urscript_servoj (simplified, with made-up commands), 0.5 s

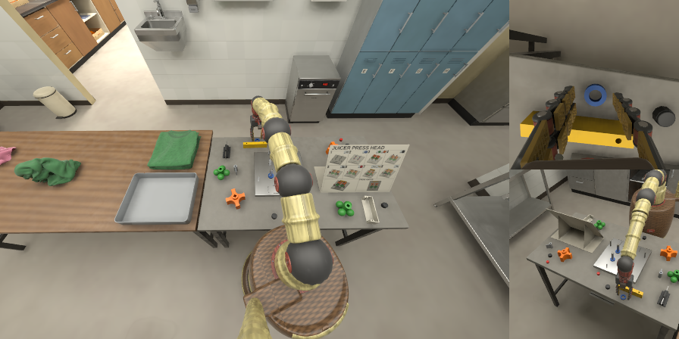R joints 12 69 12 36 1 64 -3, 844 -175 845, 0 1 -100, -17 -99 -1, 54. Torso joints 262. Base. Camera 48 163 1740, 51 -20 -84, -37 -93 0
servoj([0.2163, 1.1957, 0.2061, 0.6207, 0.0098, 1.1114, -0.0502])
rq_move(151)
set_torso([0.262])
set_base([0.000, 0.000, 0.0000])

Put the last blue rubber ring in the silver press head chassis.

servoj([0.2188, 1.2316, 0.2055, 0.6032, 0.0066, 1.0977, -0.0510])
rq_move(208)
set_base([0.000, 0.000, 0.0001])
